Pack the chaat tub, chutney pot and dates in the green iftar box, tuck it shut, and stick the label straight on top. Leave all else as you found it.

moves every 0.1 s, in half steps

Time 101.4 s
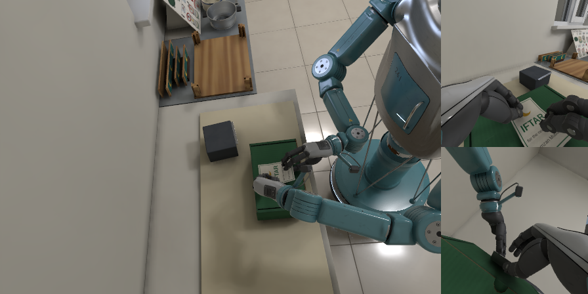C559 R523717354420553473446416494023t515527625i521565625m504565625e568708442 L505721349509579561599501485000t515459624i522449626m504451624e594690295

Rt500502500
R509500499
R522500501
R533498501
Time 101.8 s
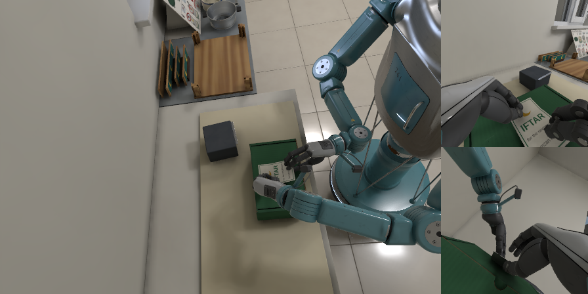C559 R526717354420553473446416494022t515529625i521565625m504565625e568709442 L505721349509579561599501485000t515459624i522449626m504451624e594690295

R536498501t500499500i500501501m500501500
R533494508
R529488520i500501500
R520480537t500497500i500503500m500503500 L502500499
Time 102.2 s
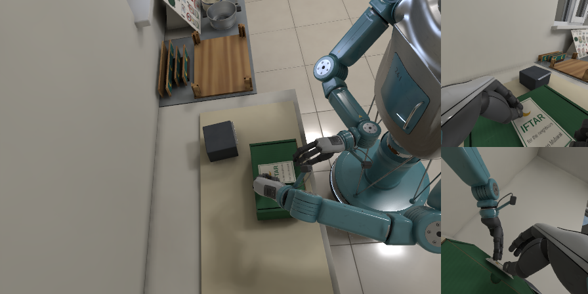C559 R532715357420553473446416494024t515528625i521566625m504566625e570711443 L505721349509579561599501485000t515459624i522449626m504451624e594690295

R511474552t500499500i500500499m500501500 L504488500
R506468560t500495500i500504500m500505500 L527484502
R504468561t500499500i500501500m500501500 L556488503
R504470552t500494500i500506500m500505500e484492543 L557506500
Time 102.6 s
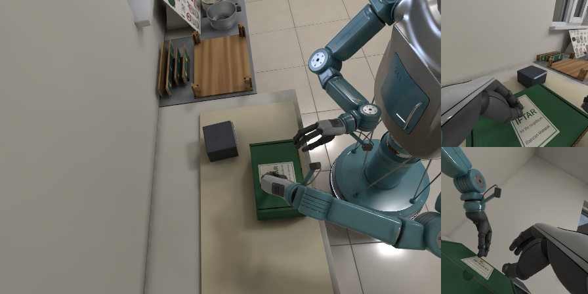C559 R534709369420554473446416494030t515524625i521569625m504570625e567711453 L512719349509579561599500485000t515459624i522449626m504450624e598690292

R503472543500502500500t500499500i500501500m499500500e483490534 L531522500t501496499
R501476537t500494500i500505500m500505500 L507514503
R501478532t501500500i499500500m500501500 L500490507t500497499
R503478528t501494500i500506500m500506500 L499480533
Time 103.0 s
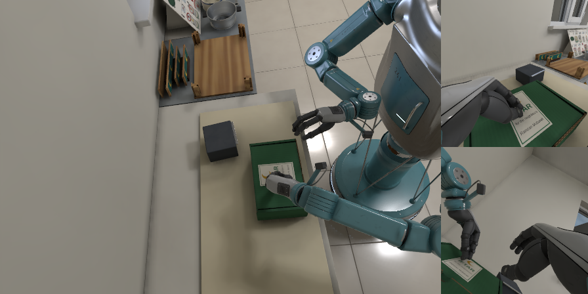C559 R534703377420554474446416495037t515521625i521573625m504573625e564710460 L514719350509579561599500485000t515459624i522449626m504450624e601691290

R502478527t501500500i500501500m500501500 L498488569
R501480525t500494500i500506500m500505500 L499508567
R500482523t500499500i500500501m501500500 L499522536
R504480521t500494500i500505500m500505500 L501514509
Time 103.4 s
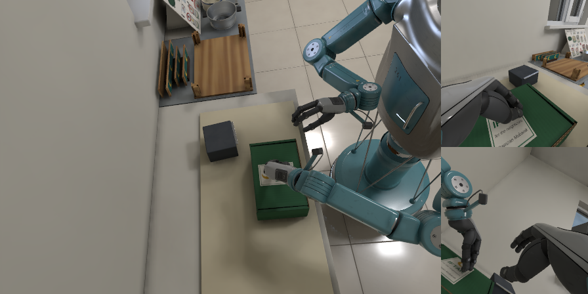C559 R535699382420554474446416495045t515517625i521577626m504577625e563709464 L514721360509579561599500485000t515459624i522449626m504450624e598693293

R504480521t500492500i500507500m500507500 L506488501
R501486516 L529478501e515486479
L557486500e537486465
Re506506501 L554508500
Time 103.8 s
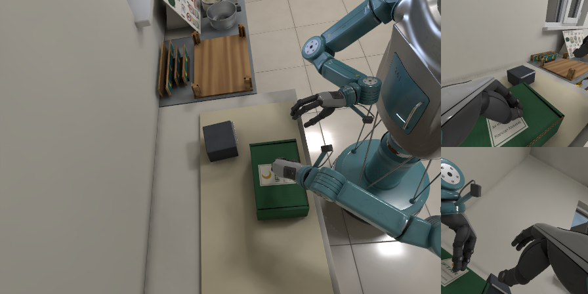C559 R535697384420554474446416495059t515509625i521584626m504584625e563708466 L522718361509579561599500485000t515459624i522449626m504450624e601691290

R502500499m500501500 L531526500
L506516499
L500486496
L501476467
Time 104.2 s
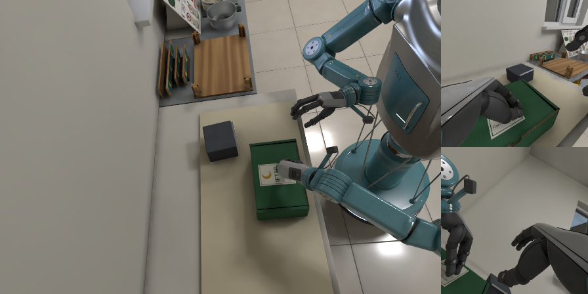C559 R535697385420554474446416495060t515509625i521584626m504584625e564709466 L524719360509579561599500485000t515459624i522449626m504450624e604691288

L503486432
L503510432
L501528464
L499528491
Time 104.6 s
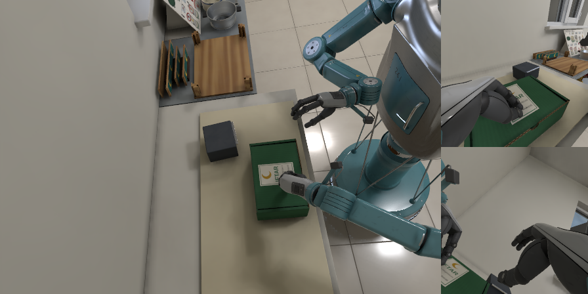C559 R535697384420554474446416495060t515509625i521584626m504584625e564709466 L524722349509579561599500485000t515459624i522449626m504450624e609690284

hold
Lt501496499
hold
hold
L502482496
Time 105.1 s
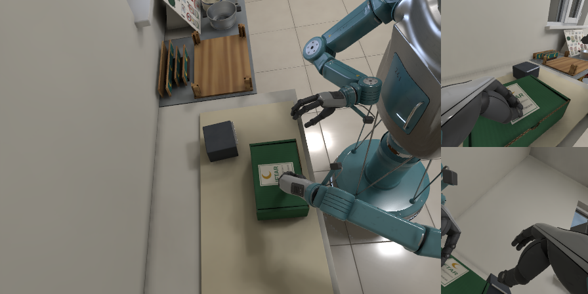C559 R535697385420554474446416495060t515509625i521584626m504584625e564709466 L524722349509579561599500485000t515459624i522449626m504451624e609690285

L506458491t500499499i500501499m500498501
L513448483t500505500i500493501m500493501
L521456473t500503500i500496500m500496501
L526462465t500507501i499492500m500492501
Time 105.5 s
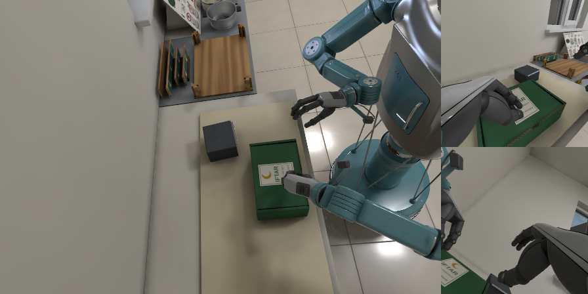C559 R535697384420554474446416495060t515509625i521584626m504584625e564709466 L527712345509579561599500485001t515462624i522445626m504445625e611686282

L526464463t500502500i499498499m500497500
L526466463t500507500i500493500m500492500
L527466464t500502500i500499500m500498500
L527466464t500507500i500494500m500494500
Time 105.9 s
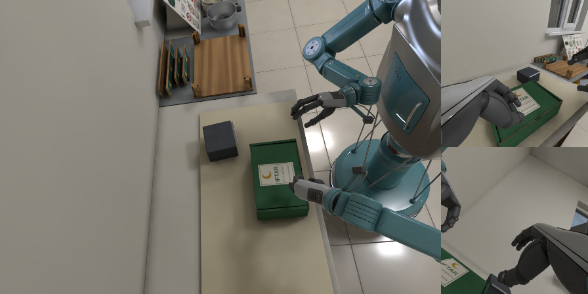C559 R535697384420554474446416495060t515509625i521584626m504584625e564709466 L533705337509579561599500485012t515467624i521440626m504439625e618681277

L527466464t501502500i500498500m500498500
L525466464t501507500i500493500m500493500
L525466464t500502500i500498500m500498500
L523470469t500507500i500493500m500494500
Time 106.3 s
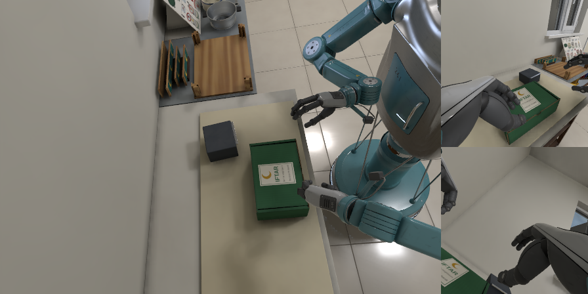C559 R535697384420554474446416495060t515509625i521584626m504584625e564709466 L538698329509579561599500485023t515472624i521434625m504434625e624676274

L519474474t500506500i500494500m500494500
L511486484
hold
hold
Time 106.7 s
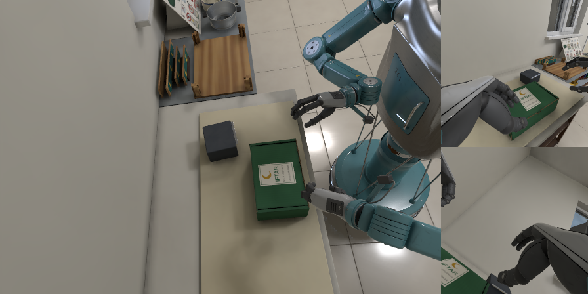C559 R535697384420554474446416495060t515509625i521584626m504584625e564709466 L540695327509579561599500485034t515478624i521429625m504428625e627673273

L500500500
hold
hold
hold
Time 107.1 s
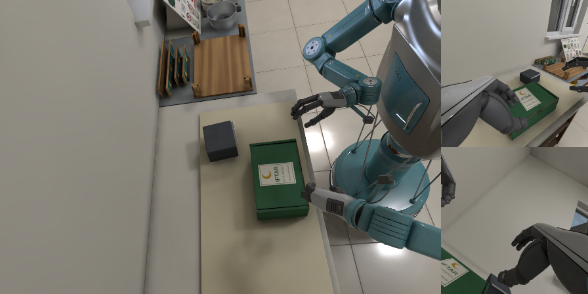C559 R535697384420554474446416495060t515509625i521584626m504584625e564709466 L540695327509579561599500485034t515478624i521428625m504428625e627673273

hold
hold
hold
hold
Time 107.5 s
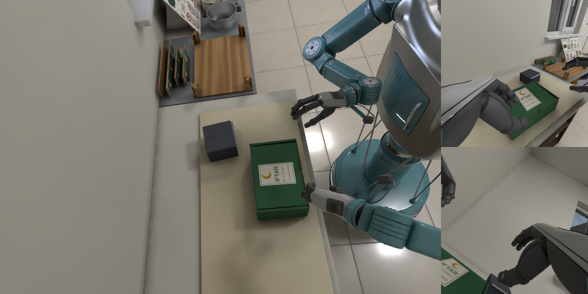C559 R535697384420554474446416495060t515509625i521584626m504584625e564709466 L540695327509579561599500485034t515478624i521428625m504428625e627673273

done
